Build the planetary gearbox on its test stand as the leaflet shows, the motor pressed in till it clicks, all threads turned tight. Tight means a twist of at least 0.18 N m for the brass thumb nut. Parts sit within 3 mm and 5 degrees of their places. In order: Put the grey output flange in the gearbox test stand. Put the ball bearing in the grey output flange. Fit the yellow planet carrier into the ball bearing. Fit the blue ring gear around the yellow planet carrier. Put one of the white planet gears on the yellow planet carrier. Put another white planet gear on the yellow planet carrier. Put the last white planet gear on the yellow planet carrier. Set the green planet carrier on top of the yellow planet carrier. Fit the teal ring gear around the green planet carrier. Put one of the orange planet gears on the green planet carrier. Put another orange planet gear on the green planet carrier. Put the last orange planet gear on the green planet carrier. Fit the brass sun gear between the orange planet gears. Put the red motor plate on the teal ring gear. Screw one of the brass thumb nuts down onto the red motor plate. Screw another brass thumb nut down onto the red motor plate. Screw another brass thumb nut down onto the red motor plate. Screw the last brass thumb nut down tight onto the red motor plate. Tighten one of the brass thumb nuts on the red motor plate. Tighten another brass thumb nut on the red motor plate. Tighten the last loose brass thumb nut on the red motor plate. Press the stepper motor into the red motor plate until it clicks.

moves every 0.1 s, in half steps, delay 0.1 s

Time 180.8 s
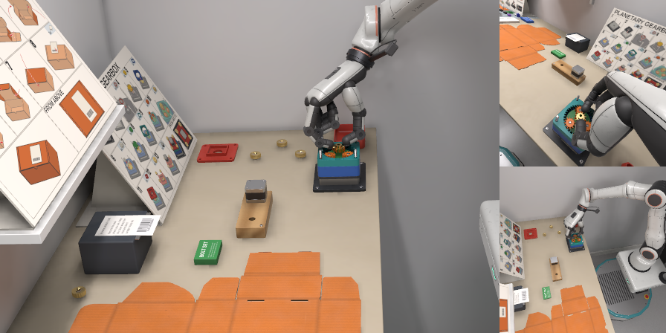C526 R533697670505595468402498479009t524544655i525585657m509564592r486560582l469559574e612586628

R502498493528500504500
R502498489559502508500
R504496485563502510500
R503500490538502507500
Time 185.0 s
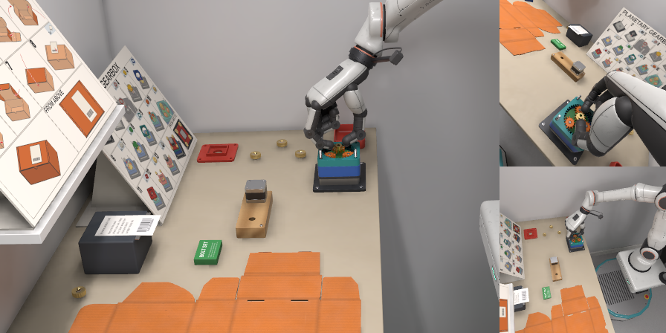C526 R533697670504598483402501478008t524545655i526585657m509564592r486560582l469559574e617583618

R500500503476498495500
R500500500490500497500
hold
hold
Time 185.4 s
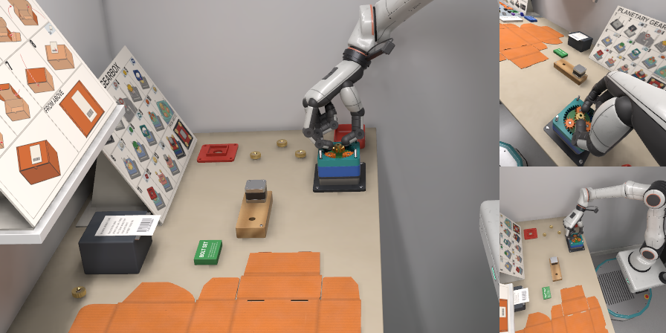C526 R533697669508594468403501477008t524545655i526585657m509564592r486560582l469559574e611587629

R504496495529502508500
R504496489556502518500
R505496486556502518500t500505498
R502502493530502507500
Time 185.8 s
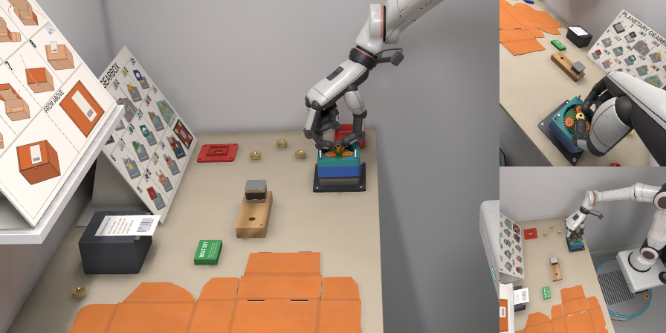C526 R533697669501600492402499478008t524545655i526585657m509564592r486560582l469559574e616583619

R502506499
R500506500
R502504499
hold
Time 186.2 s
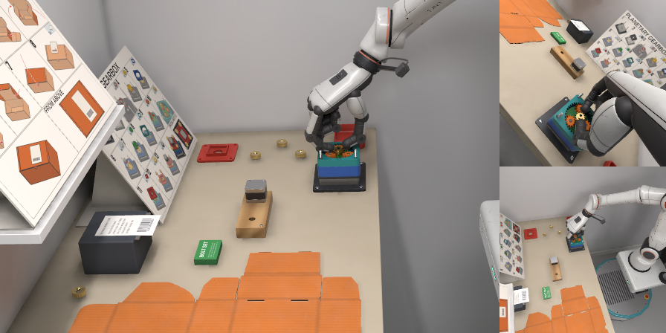C526 R533699670499600500402499479008t524545655i526585657m509564592r486560582l469559574e620581613

hold
hold
R503500498
R505500496501498502500
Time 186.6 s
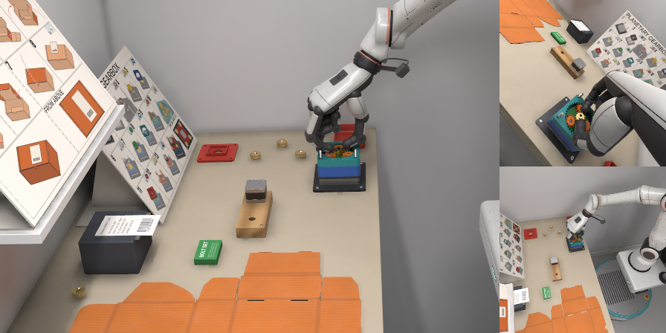C526 R533699670499600500402499479008t524545655i526585657m509564592r486560582l469559574e620581613

R503500498501490502500
R501500502500488500500
R501500504500506500500
R500500503498524501500
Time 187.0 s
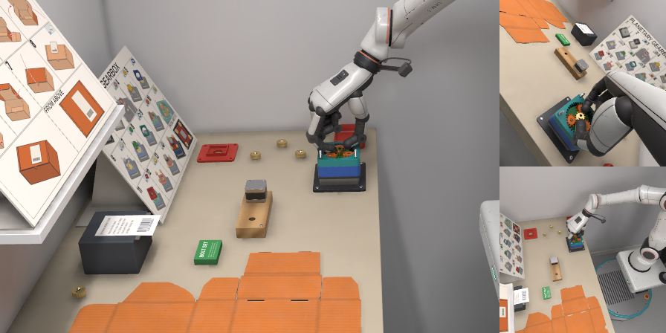C526 R533699670498600500403498474008t524545655i526585657m509564592r486560582l469559574e620581614

R497498500500514500500
R496498498500492500500
R498500497500482500500
R498498497500484500500
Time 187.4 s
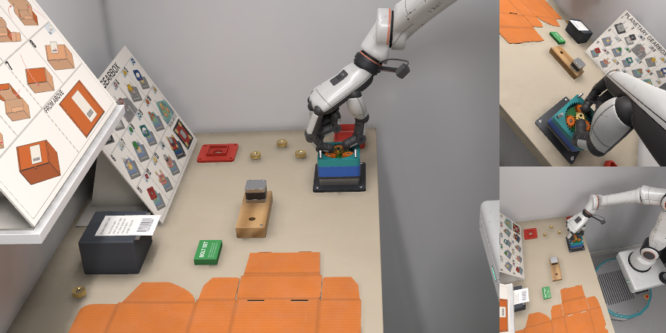C526 R533699670498600500403498478008t524545655i526585657m509564592r486560582l469559574e620581613

R502498496500504500500
R505500496500524500500
R505500496500514500500
R504498499500494500500
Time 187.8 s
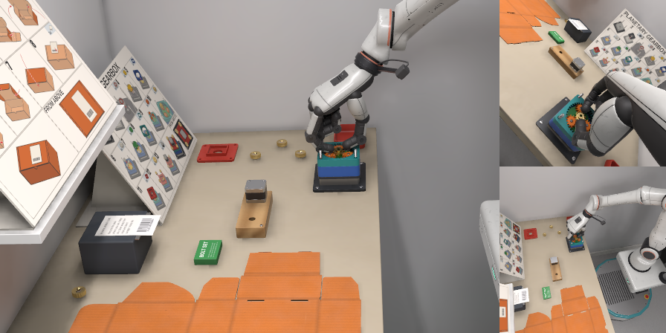C526 R533699669498600500401498483008t524545655i526585657m509564592r486560582l469559574e621581612

R501498502
R500500503500496500500
hold
R500498500
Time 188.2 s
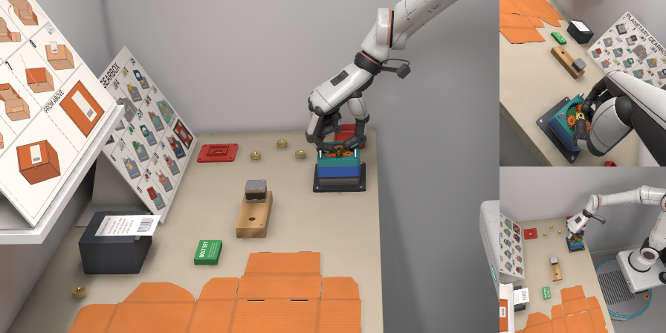C526 R533699669498600500402498478008t524545655i526585657m509564592r486560582l469559574e620581613

hold
hold
hold
hold
R500494500
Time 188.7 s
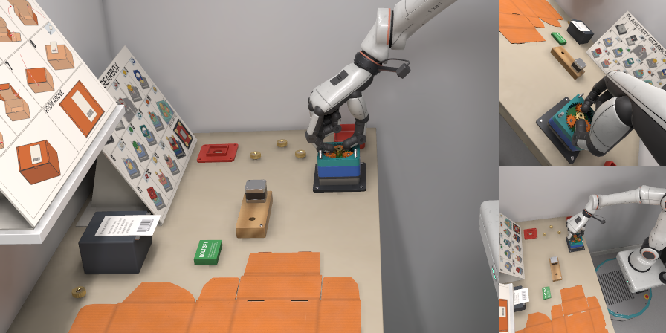C526 R533699669498600500402498478008t524545655i526585657m509564592r486560582l469559574e620581613

R500490500
R502490499
R502492499
hold
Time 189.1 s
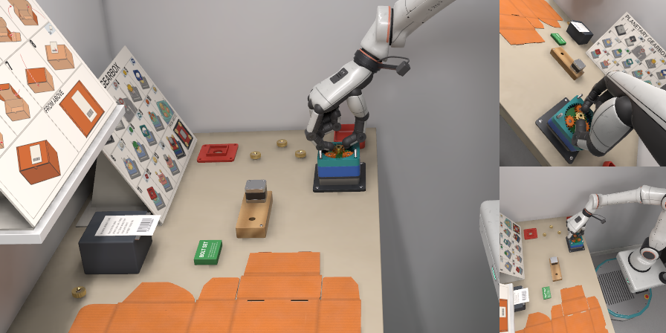C526 R533697669498600500402498478008t524545655i526585657m509564592r486560582l469559574e621581612

hold
hold
R501498504478502494500
R499500508459504489500
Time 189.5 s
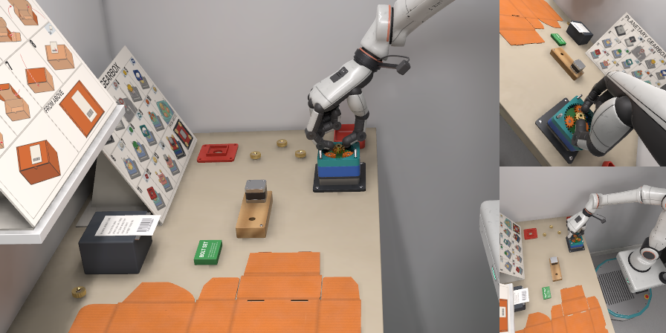C526 R533697669499600498402499478008t524545655i526585657m509564592r486560582l469559574e621581612

R498504511457504490500
R499502508466502491500
R500500503480502493500
Rt501505498i500496498
